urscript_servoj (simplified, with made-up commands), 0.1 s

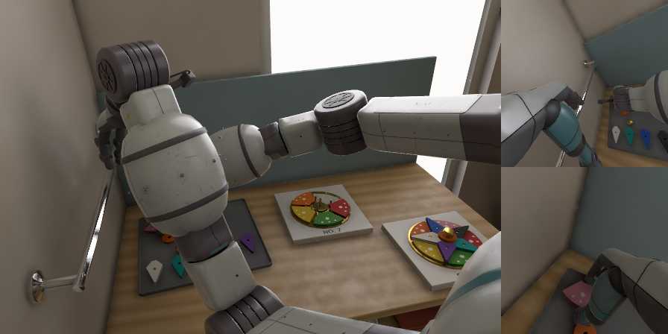R joints 84 16 -101 55 45 -55 98, 938 -76 28, 13 17 -98, 83 -55 2, 42, tips 21 15 153, 21 100 154, 9 54 93. L joints 54 -10 -6 106 -10 -115 3, 723 70 360, 0 0 -100, -100 0 0, 119, tips 21 14 152, 30 -130 154, 6 -130 154. Torso joints 561. Base. Camera 104 377 723, 60 -63 -50, -74 -67 -5
right: servoj([1.4725, 0.2787, -1.7619, 0.9561, 0.7908, -0.9624, 1.7170])
right: rq_move(166)
right: set_thumb([0.021, 0.015, 0.153])
right: set_index([0.021, 0.100, 0.154])
right: set_middle([0.009, 0.054, 0.093])
left: servoj([0.9431, -0.1808, -0.1077, 1.8480, -0.1801, -2.0084, 0.0579])
left: rq_move(0)
left: set_thumb([0.021, 0.014, 0.152])
left: set_index([0.030, -0.130, 0.154])
left: set_middle([0.006, -0.130, 0.154])
set_torso([0.561])
set_base([0.000, 0.000, 0.0000])

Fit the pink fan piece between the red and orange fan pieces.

right: servoj([1.4616, 0.2716, -1.7605, 0.9396, 0.7842, -0.9527, 1.7174])
right: set_index([0.021, 0.100, 0.155])
right: set_middle([0.009, 0.054, 0.092])
left: servoj([0.9440, -0.1808, -0.1073, 1.8461, -0.1798, -2.0074, 0.0581])
left: set_thumb([0.021, 0.013, 0.152])
set_base([0.000, 0.000, 0.0001])
